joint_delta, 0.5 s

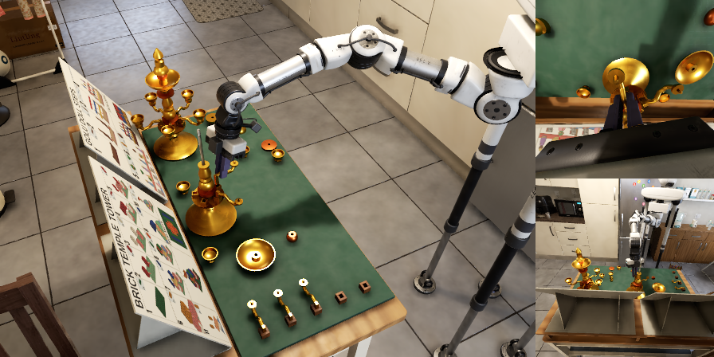R joints 21 107 -120 55 -53 63 161, 951 69 161, 19 18 -97, -68 73 0, 9. Torso joints 671. Base. Camera 810 992 1058, 1 -71 -71, -100 -1 -1

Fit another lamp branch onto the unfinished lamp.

R498495498500497494501491 B500500500
